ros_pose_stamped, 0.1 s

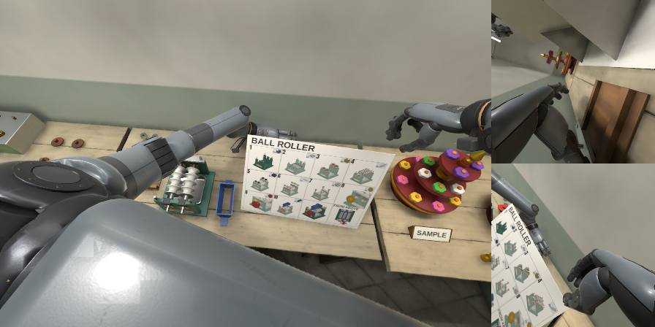R 521 -215 1148, 0 -1 -100, 78 62 0, 21, tips 17 28 123, 25 66 125, 6 65 125, -13 40 67. L 644 97 830, 56 -26 -79, 4 96 -29, 96, tips 16 37 106, 32 -130 106, 6 -131 108, -20 -130 104. Base. Head 22 60. Camera 112 24 1546, 46 18 -87, 37 -93 0
right_pose: {position: {x: 0.5207, y: -0.2150, z: 1.1477}, orientation: {x: 0.433, y: 0.901, z: -0.004, w: 0.004}}
right_gripper: {position: 0.0212}
right_thumb: {thumb_x: 0.0171, thumb_y: 0.0281, thumb_z: 0.1232}
right_index: {index_x: 0.0253, index_y: 0.0663, index_z: 0.1248}
right_middle: {middle_x: 0.0056, middle_y: 0.0654, middle_z: 0.1247}
right_ring: {ring_x: -0.0131, ring_y: 0.0403, ring_z: 0.0667}
left_pose: {position: {x: 0.6441, y: 0.0974, z: 0.8302}, orientation: {x: -0.024, y: 0.945, z: -0.144, w: 0.294}}
left_gripper: {position: 0.0960}
left_thumb: {thumb_x: 0.0164, thumb_y: 0.0370, thumb_z: 0.1061}
left_index: {index_x: 0.0318, index_y: -0.1300, index_z: 0.1063}
left_middle: {middle_x: 0.0056, middle_y: -0.1311, middle_z: 0.1077}
left_ring: {ring_x: -0.0204, ring_y: -0.1302, ring_z: 0.1044}
base: {forward: 0.0000, left: 0.0000, turn_left: 0.000}
head: {pan: 0.379, tilt: 1.051}

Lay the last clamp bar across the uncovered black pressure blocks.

right_pose: {position: {x: 0.5210, y: -0.2149, z: 1.1476}, orientation: {x: 0.433, y: 0.901, z: -0.004, w: 0.004}}
right_gripper: {position: 0.0214}
right_thumb: {thumb_x: 0.0172, thumb_y: 0.0281, thumb_z: 0.1232}
right_index: {index_x: 0.0251, index_y: 0.0664, index_z: 0.1248}
right_middle: {middle_x: 0.0056, middle_y: 0.0655, middle_z: 0.1247}
right_ring: {ring_x: -0.0132, ring_y: 0.0404, ring_z: 0.0663}
left_pose: {position: {x: 0.6438, y: 0.0982, z: 0.8285}, orientation: {x: -0.027, y: 0.944, z: -0.147, w: 0.293}}
left_thumb: {thumb_x: 0.0180, thumb_y: 0.0370, thumb_z: 0.1060}
left_index: {index_x: 0.0321, index_y: -0.1300, index_z: 0.1062}
left_middle: {middle_x: 0.0056, middle_y: -0.1313, middle_z: 0.1076}
left_ring: {ring_x: -0.0206, ring_y: -0.1304, ring_z: 0.1043}
